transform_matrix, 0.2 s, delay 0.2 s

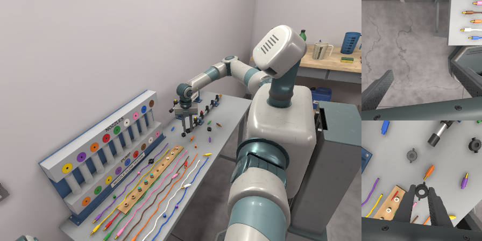R 504 -299 103, 0 1 -100, -94 -34 0, 28. L 397 602 261, 0 0 -100, 0 -100 0, 128. Base. Camera 76 613 876, 38 -73 -57, -91 -40 -9
right matrix: 0.336 -0.942 -0.003 0.504 -0.942 -0.336 0.007 -0.299 -0.007 0.001 -1.000 0.103; gripper: 0.028
left matrix: 1.000 0.001 -0.001 0.397 0.001 -1.000 -0.002 0.602 -0.001 0.002 -1.000 0.261; gripper: 0.128
base: 0.000 0.000 0.000

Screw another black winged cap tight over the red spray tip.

right matrix: 0.153 -0.988 -0.002 0.507 -0.988 -0.153 -0.005 -0.420 0.005 0.002 -1.000 0.113; gripper: 0.018
left matrix: 1.000 0.001 -0.002 0.397 0.001 -1.000 -0.002 0.602 -0.002 0.002 -1.000 0.261
